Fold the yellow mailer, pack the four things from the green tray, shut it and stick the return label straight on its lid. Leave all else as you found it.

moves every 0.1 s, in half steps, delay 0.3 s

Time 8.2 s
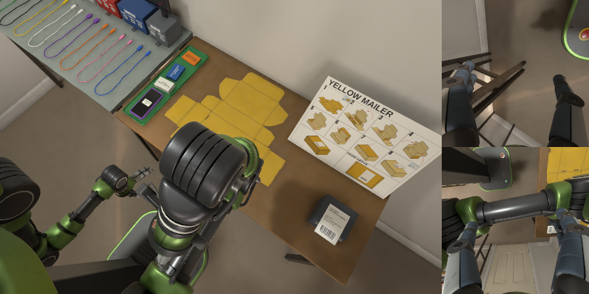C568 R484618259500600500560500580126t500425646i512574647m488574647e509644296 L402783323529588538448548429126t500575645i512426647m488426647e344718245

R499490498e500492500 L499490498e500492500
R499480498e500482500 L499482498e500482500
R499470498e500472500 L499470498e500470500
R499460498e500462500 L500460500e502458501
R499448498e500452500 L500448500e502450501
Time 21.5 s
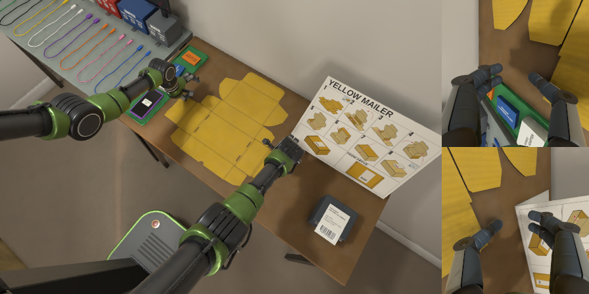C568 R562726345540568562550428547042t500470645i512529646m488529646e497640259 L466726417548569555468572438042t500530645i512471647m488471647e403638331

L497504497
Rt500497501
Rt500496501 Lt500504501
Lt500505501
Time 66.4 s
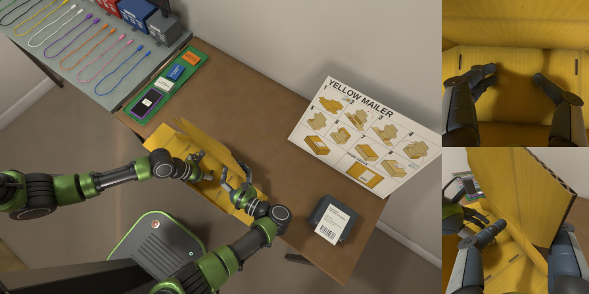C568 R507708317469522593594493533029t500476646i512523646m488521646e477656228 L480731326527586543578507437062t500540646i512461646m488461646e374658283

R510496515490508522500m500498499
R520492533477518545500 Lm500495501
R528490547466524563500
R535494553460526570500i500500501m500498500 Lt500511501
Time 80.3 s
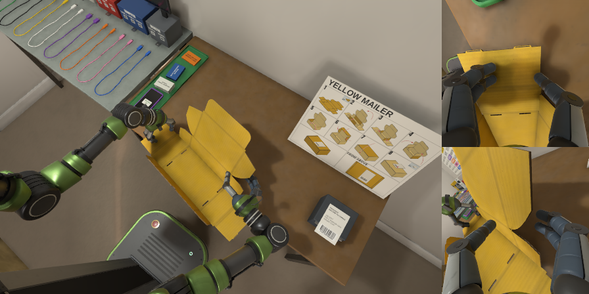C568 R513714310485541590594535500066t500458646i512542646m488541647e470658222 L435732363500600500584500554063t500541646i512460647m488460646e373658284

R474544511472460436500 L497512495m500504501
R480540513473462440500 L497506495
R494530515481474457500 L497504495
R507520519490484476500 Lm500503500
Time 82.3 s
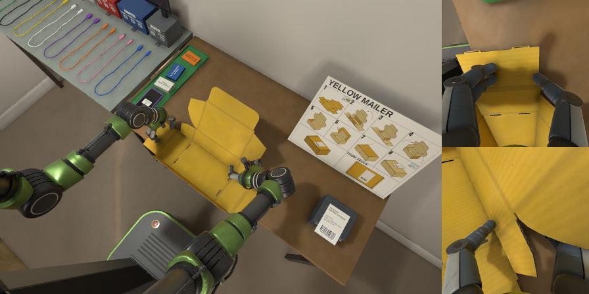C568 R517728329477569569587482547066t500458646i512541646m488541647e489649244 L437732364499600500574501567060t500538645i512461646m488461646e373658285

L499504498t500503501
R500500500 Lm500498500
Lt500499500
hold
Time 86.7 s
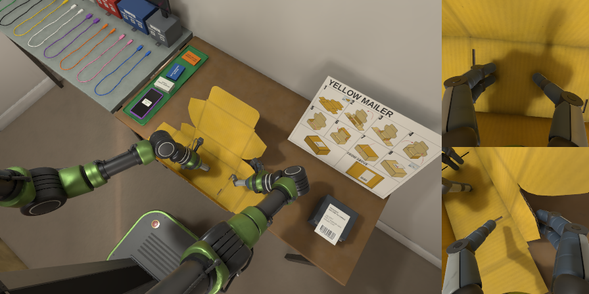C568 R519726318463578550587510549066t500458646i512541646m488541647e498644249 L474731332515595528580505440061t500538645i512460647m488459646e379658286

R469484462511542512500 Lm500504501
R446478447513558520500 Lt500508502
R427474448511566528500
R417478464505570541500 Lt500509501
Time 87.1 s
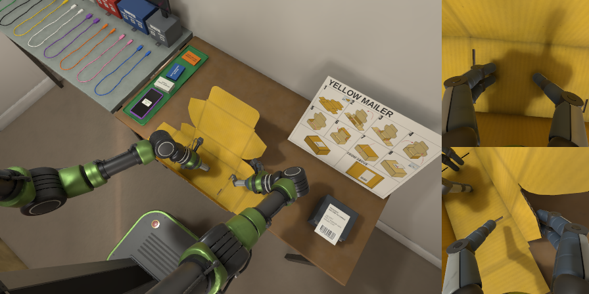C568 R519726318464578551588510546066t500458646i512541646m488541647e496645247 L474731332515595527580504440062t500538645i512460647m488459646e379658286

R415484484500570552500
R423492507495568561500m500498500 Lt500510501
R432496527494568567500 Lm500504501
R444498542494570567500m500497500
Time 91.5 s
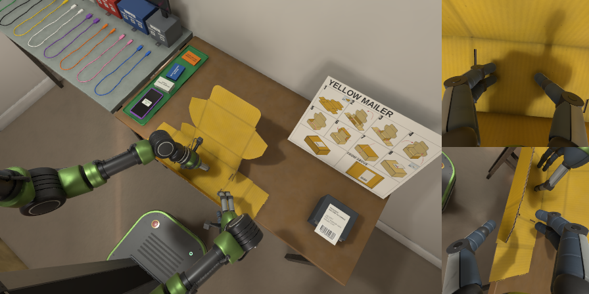C568 R497721287475568569516433572066t500458646i512541646m488541647e449657207 L474731333515595528580505440064t500541646i512460647m488461647e379658286

R538486534504494501500
R545482552505490504500
R542484566507486504500
R526492576509482507500
R513500579510480509500 Lt500510501
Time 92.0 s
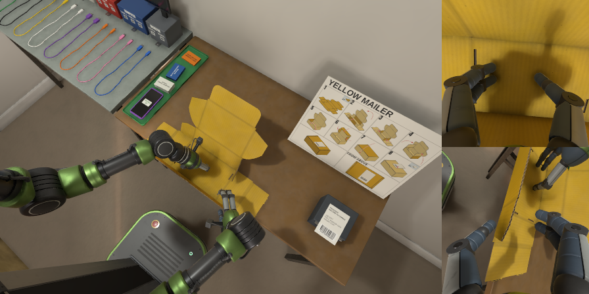C568 R500720290474567569515432572066t500458646i512541646m488541647e453658211 L474731333516595528580504440064t500541645i512460647m488461646e379658286

R493508577511478513500
R475514572514474518500
R458518561517472521500
R445520549518470524500
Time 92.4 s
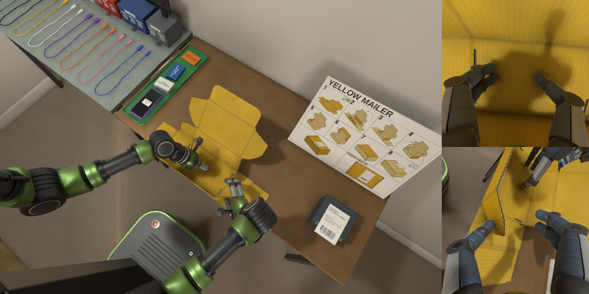C568 R504719301465563569511429570067t500457646i512541646m488541647e463658219 L474731333516595528580504440064t500541645i512460647m488460646e378658286

R436516530521462529500t500502500
R434512514522458531500 Lm500500501
R451506503518466526500
R471504498512480516500
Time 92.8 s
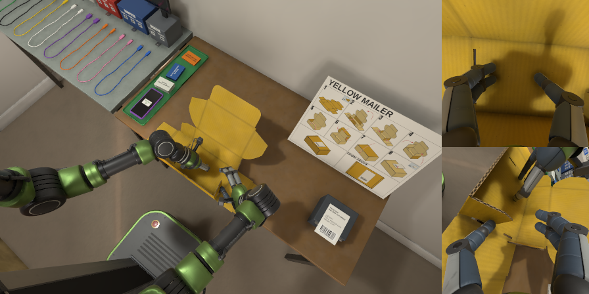C568 R498721310450554568509425566066t500458646i512541646m488541647e469658225 L474731333516595528580504440063t500541645i512460647m488460646e378658286

hold
Rt500499500
R500500500
L496522499
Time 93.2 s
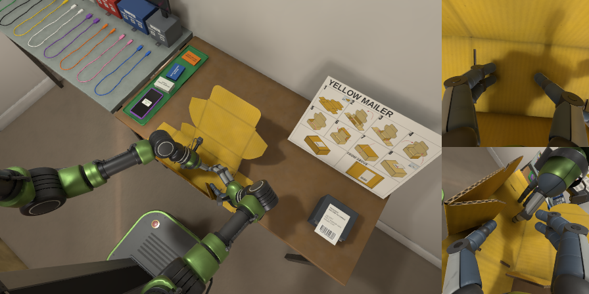C568 R489722311430538561508420559065t500459646i512541646m488541647e473656230 L474731333515595528580504440063t500541646i512460647m488460646e378658286

Rt500499500
hold
Rt500498500
R502502501
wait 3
R525498501491516487500t500503500i500497500m500497500
R548494501482534476500t500504500
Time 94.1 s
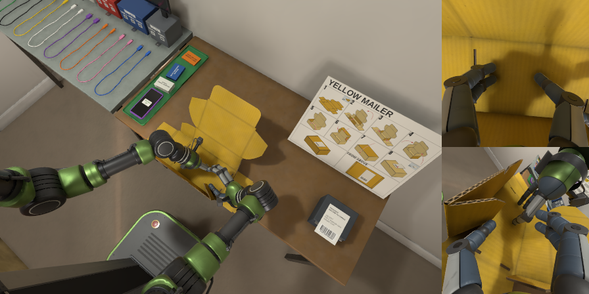C568 R489722311430537561508419559066t500458645i512541646m488541647e474656230 L474731333515595528580504440064t500541646i512460647m488460646e379658286

R565490491478542469500t500510499i500492500m500492500
R567486475477540471500t500515498i500488499m500488499
R563480455480536474500t500498500i500501500m500501500
R553480436483536479500i500504500m500504500
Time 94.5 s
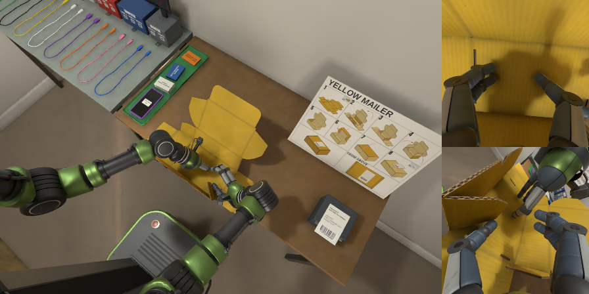C568 R495721311442548566508423563058t500463645i512537646m488537647e471657227 L474731333515595527580504440064t500541646i512460647m488460646e379658286

R545492413490544497500t500492501 Lm500499501
R540508397499556516500
R534522389506566531500
R529530392511572536500
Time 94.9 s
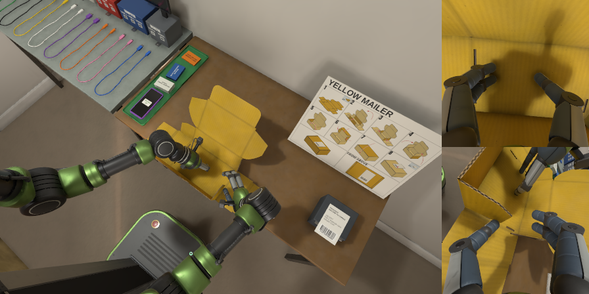C568 R504719303463560570513428569057t500462645i512536646m488536646e464658219 L474731333515595528580504440064t500541646i512460647m488460646e379658286

R526536399515574535500 Lt500510500
R528542410515574533500
R533548422516576532500
R542554433516576532500
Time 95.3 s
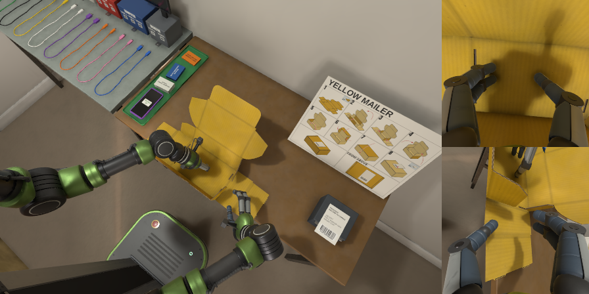C568 R510723286482552584549431553059t500462645i512537646m488537646e454658213 L474731333515595528580504440064t500541646i512460647m488460647e379658286

R553560444519578528500
R561562455518574526500
R550548470514554518500
R532528484507532510500
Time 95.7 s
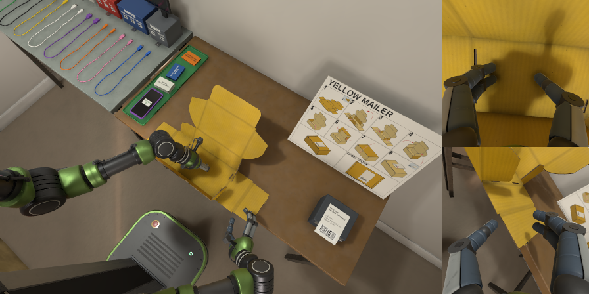C568 R516730274510542590576438520059t500462645i512537646m488537646e448658214 L474731333515595528580505440064t500541645i512460647m488461647e379658286

hold
hold
Lt500509501
hold
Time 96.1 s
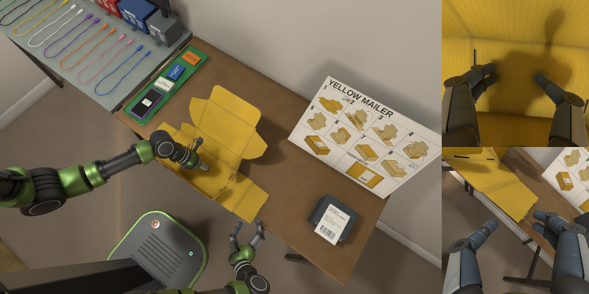C568 R523736270528538588583444498059t500462645i512537646m488537646e450658215 L474731333515595528580505440064t500541645i512460647m488460647e379658286

R503500503
R510500515
R521500529
R526498534
R526490532
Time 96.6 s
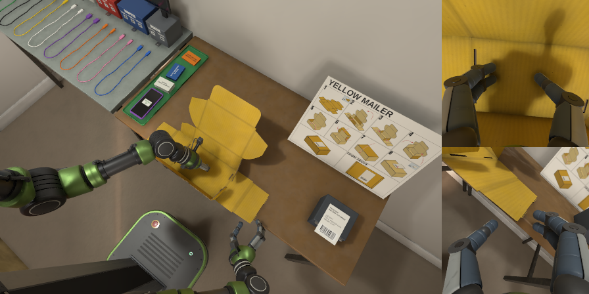C568 R523736270529538588583444497059t500462645i512537646m488537646e450658215 L474731333515595528580505440064t500541645i512460647m488460647e379658286

R520456524505498505500
R512418516509498511500 Lm500499501
R499392516508498517500
R485384523502498521500
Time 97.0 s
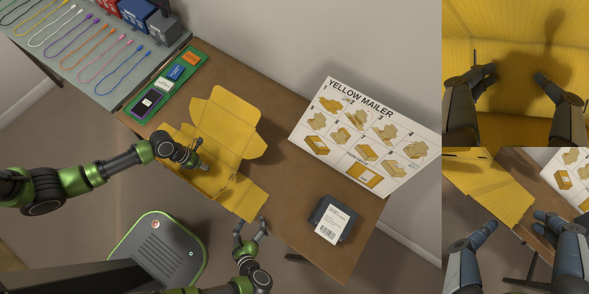C568 R527735275529538588583444497059t500462645i512537646m488537646e453658215 L474731333515595528580505440063t500541645i512460647m488460647e379658286

R471388536497500526500
R456394546492502529500
R442408556486506534500
R431422566481510536500
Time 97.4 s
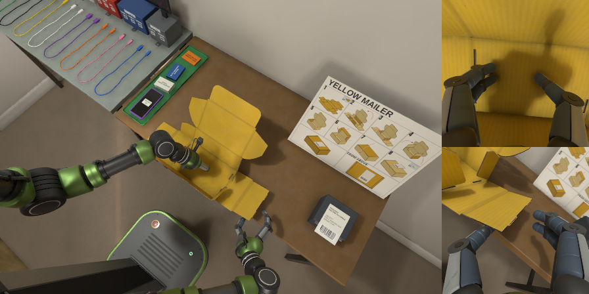C568 R527721277525538589587451496059t500461645i512537646m488537646e450658214 L474731333515595528580505440063t500541645i512460647m488460647e379658286

R426442577478514540500
R426460585480518540500
R432484585480524548500
R442504579480530557500
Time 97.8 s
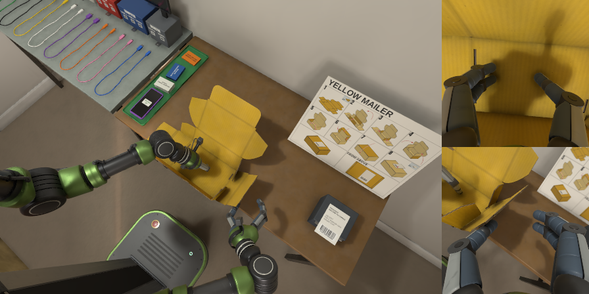C568 R519706285521548585594466496059t500461645i512537646m488537646e444657211 L474731333515595528580505440063t500541645i512460647m488460647e379658286

R454522566481534567500
R464538554483536576500
R469554550487536582500
R474564547490532580500
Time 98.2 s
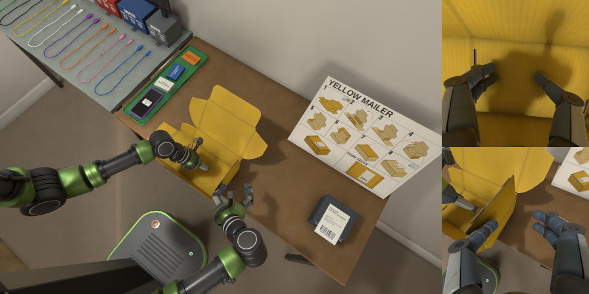C568 R508702298517562577599489487058t500462645i512537646m488537646e445657206 L474731333515595528580505440063t500541645i512460647m488460647e379658286

R481554536493524560500
Rt500497500
hold
R499508504
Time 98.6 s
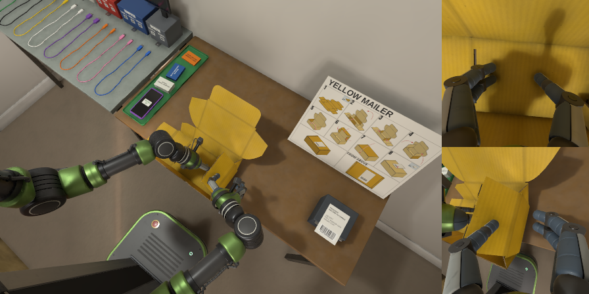C568 R502709306502572569590528468057t500463645i512537646m488537646e451658209 L474731332515595528580505440063t500541645i512460647m488460647e379658286

Rt500497501
hold
hold
hold
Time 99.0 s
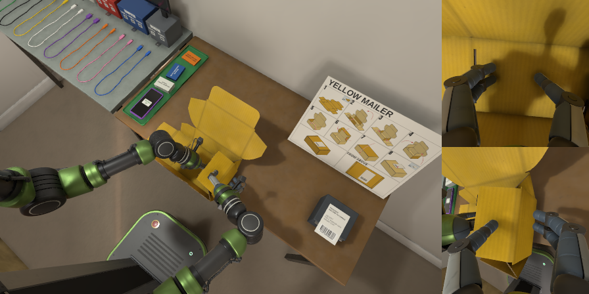C568 R501713309495573568583541462058t500462645i512537646m488537646e454658211 L474731332515595528580505440063t500541645i512460647m488460647e379658286

R508478486503490474500t500496500i500503500m500503500 Lt500511502i500499500m500498501
R516456471504482449500 Lt500511501
R521444462507472431500t500496500 Lt500512501m500497500
R524446461509468426500
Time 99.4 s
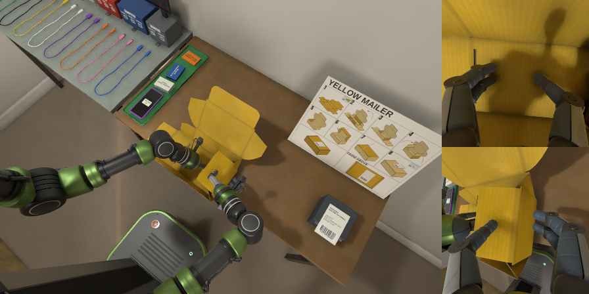C568 R501713309495573568583541462059t500461646i512537646m488537646e454658211 L474731332515595528580505440063t500541645i512460647m488460647e379658286

R527456458512466427500 Lt500512500
R535468452518466430500
R548484435519468439500t500499500 Lt500513500m500496501
R562502420521472448500 L496518499
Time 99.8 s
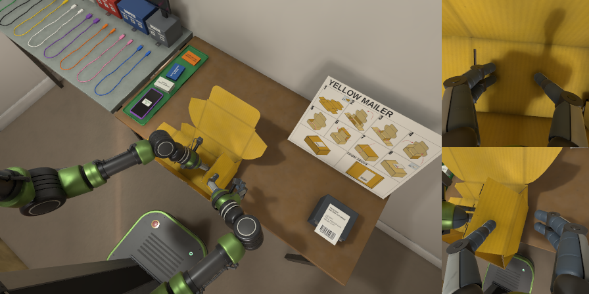C568 R503706304508570571595515474065t500458646i512540646m488540646e449657208 L474731333516595528580504440064t500541646i512460647m488460647e379658286

R575524413521476454500t500501500 L498502499
R578538416520484458500 L493484502505502505500m500495501
R574522423508500471500 L474472526517522505500m500495500
R561496432494520486500t500501500 L451460555532542503500t500497500i500502500m500503500
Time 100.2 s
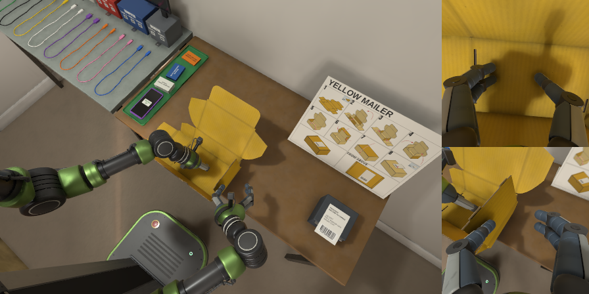C568 R512702293518556581597479493066t500457646i512540646m488540646e443657208 L474731333516595528580504440065t500543646i512460647m488461647e378658286

R538468448484530499500 L429456574543560502500t500483499i500508499m500511499
R511454470480534511500t500501500 L416458578548568501500t500499500i500499500m500502500
R482448499477530523500 L412460575549572502500t500497499
R457448527479526531500 L410464568549574503500t500499500m500496500
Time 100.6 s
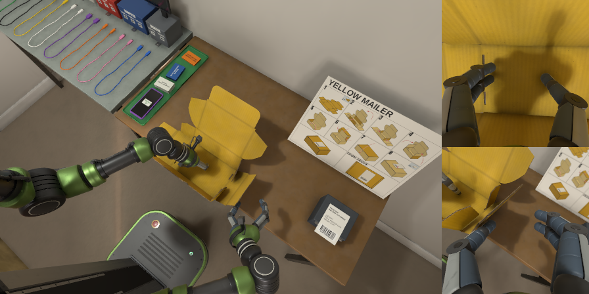C568 R523705282524548584593465493065t500458646i512540646m488540646e443657211 L471728336517593533574510434077t500552646i512460647m488457647e376658285

R434458556476522539500 L409468555546576505500
R416470576473518544500 L407474542544578506500t500498500
R406490590471518544500 L406482525542578508500
R404508596469518543500 L404492508538580511500
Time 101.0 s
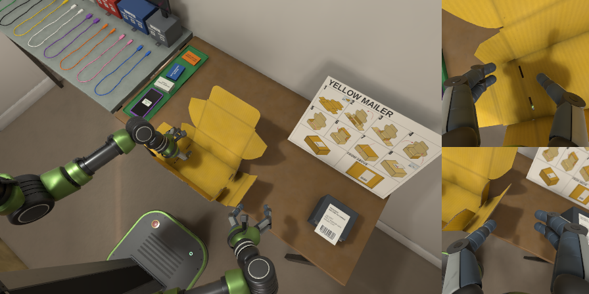C568 R522698280532561573594473481064t500459646i512540646m488540646e439656209 L458721349532582547545530416067t500544646i512460647m488460647e369658280

R409530601469520537500 L408502488534580512500
R415546601468522532500 L413512471530582513500
R424564599470526525500 L424522452523584513500
R432578595471530521500 L441526438520586512500
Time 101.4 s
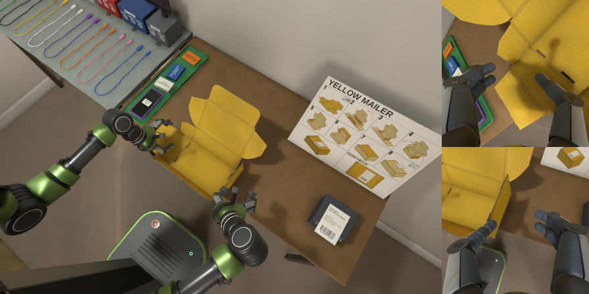C568 R507696295522579557596493472063t500459646i512540646m488540646e446657204 L442717355552572546501553415066t500542646i512459647m488459647e365658272

R439592589473532513500 L465526426514584510500
R446602580475532507500 L491522421511582505500
R454614566479534502500t500498500 L525510418509580498500
R464624552480532496500 L548500420508574494500
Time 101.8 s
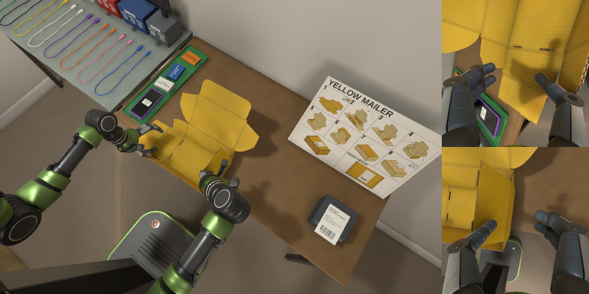C568 R497705309517589541592500461063t500460646i512540646m488540646e454658208 L432720349564570531466562429066t500542646i512459647m488459647e364657267

R478610533485524496500t500497500 L545494442506554493500
R491578518t500499500 L530496467
R497554503 L513496485501512498500
R499544496i500499500m500498500
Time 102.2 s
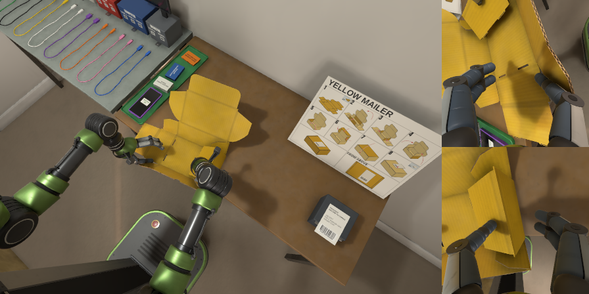C568 R489721320520594526584497445064t500459645i512540646m488540646e460658217 L433722335572570505439565454066t500542646i512459647m488459647e363657267

R499534496t500505500i500497500m500492500
Rt500507500i500495500m500488500
Rt500508500m500489501
hold
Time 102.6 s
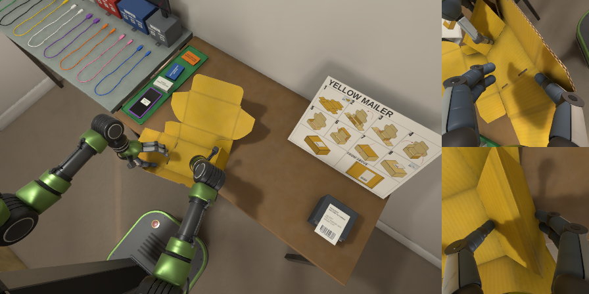C568 R488730323523595522580494441071t500456645i512540646m488547646e461658221 L437722331573569496435567464066t500542646i512459647m488459647e362657268

hold
R502524492
L501500502
hold
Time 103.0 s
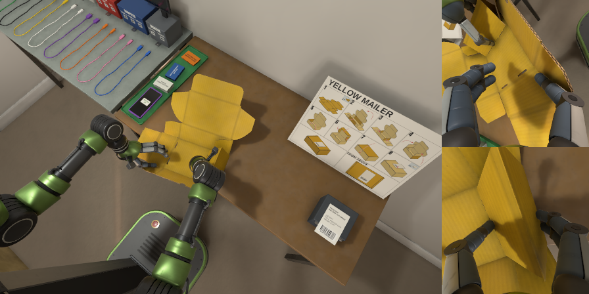C568 R488731323523595522580494441071t500457644i512541646m488549646e462658221 L437721331573568496435567464066t500542646i512459647m488459647e362657268

L503502503
hold
L501500502
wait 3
L469500514t500496500i500504500m500504500
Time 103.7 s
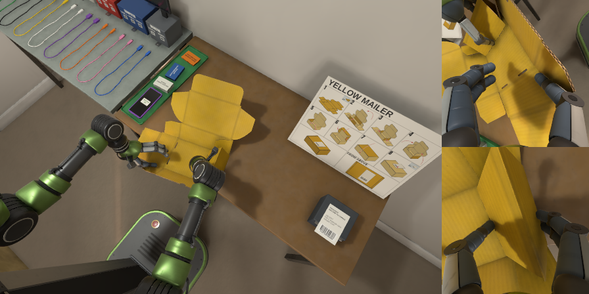C568 R488731323523595522580494441071t500457644i512541646m488549646e461658221 L437722331573568496435567463066t500542646i512459647m488459647e362657268

L438498528500498500500t500495500i500505500m500505500
L418498533499490504500t500495500i500505500m500505500
L421500530500480508500t500495500i500505500m500505500
L441500517501460517500t500495500i500505500m500505500
L459502505506440524500t500494499i500504499m500504499
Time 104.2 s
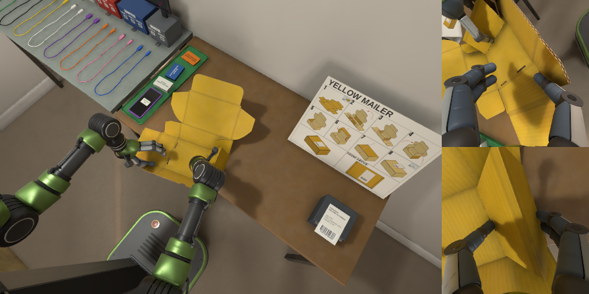C568 R488731323523595522581494441071t500457644i512541646m488549646e461658221 L433721333573568496435567463060t500539646i512462647m488462647e363657267

L466508497510426530500t500498500i500502500m500503500
L460518493512420530500i500501500m500501500
R502520494 L449538496513420527500
R501516498 L445554503513424520500
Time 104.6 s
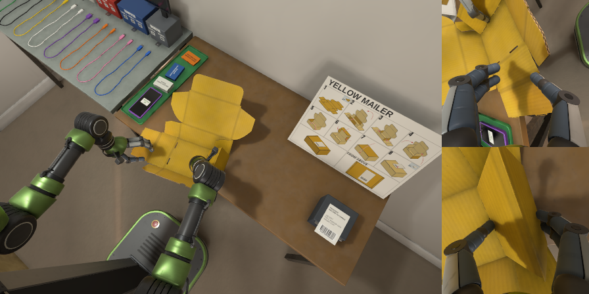C568 R488731323523595522580494441071t500457644i512541646m488549646e461658221 L422722337565575513439562450047t500532645i512468646m488468646e361655260

R500512500 L459548513509444513500
R500510500 L479530521
L497510526
R503510497 L505504526
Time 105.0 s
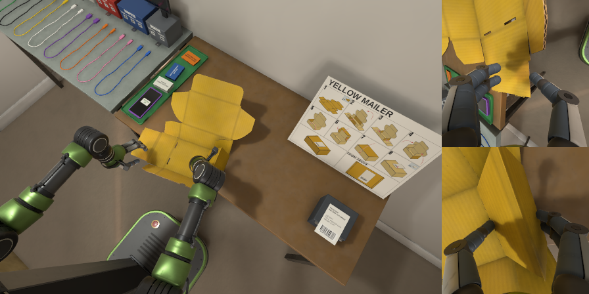C568 R487731323523595522580494441071t500457644i512541646m488549646e462658221 L415726337545580539454558433048t500533646i512468647m488468647e355653255

R505510491 L509500526
R508510486 L513500529
R510512478 L517500534
R512512472 L523500538
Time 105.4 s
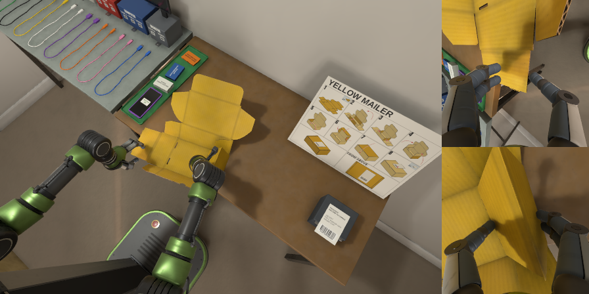C568 R487731323523595522580494441071t500458644i512541646m488550646e462658221 L412730341537581547462559428048t500533646i512468647m488468647e355654256

R514512466 L526500541
R514512466t500509500i500496500m500492500 L528500539
R511512468 L528500535
R510512472m500494500 L523500529
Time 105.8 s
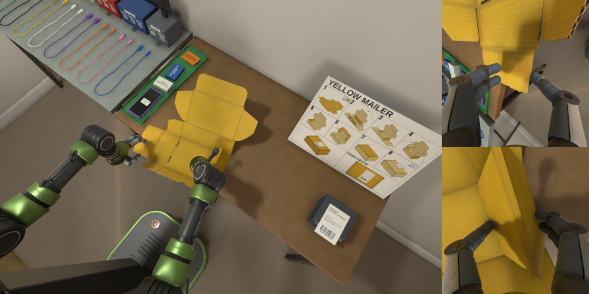C568 R489731321523595522580494440070t500456645i512539646m488546646e461658219 L415730347537581547462559428048t500533646i512468647m488468647e359656262

R508510479 L517500521
R507510483m500495500 L512498516
Rt500508500 Lt500499499
Ri500495500 Lt500498499
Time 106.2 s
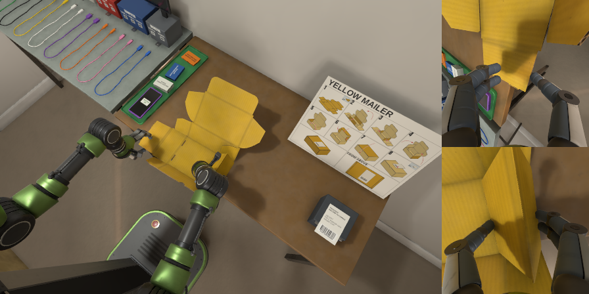C568 R490731318523595522580495440069t500456645i512540646m488545646e460658216 L419730352537581546462558428048t500533646i512468647m488468647e362657267

hold
hold
L502476494t500507500i500492500m500492500
L507454491501496498500t500508500
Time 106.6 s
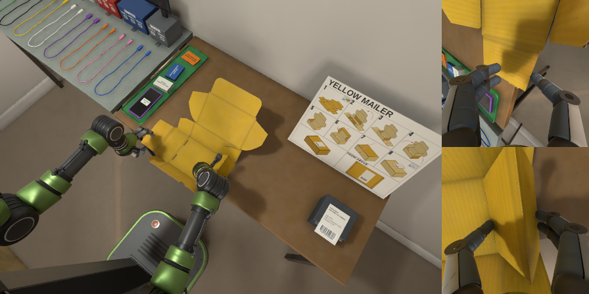C568 R491731317523595522580495440069t500456645i512540646m488544646e460658216 L420730353537581546462558428049t500534645i512468647m488468647e363657268

L520448495494478490500t500508500
L538458505488458482500t500503500
L558474508482440476500i500499500
L572488510477428473500t500499500
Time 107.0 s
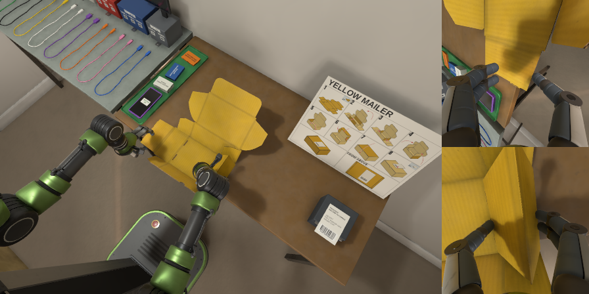C568 R491731317523595522580495440069t500456645i512540646m488544646e460658216 L421727353537581547463559428059t500539645i512463647m488463647e362657267

L582498503470422473500
L590506492464418471500
L597510482461418475500
L602514471461418476500
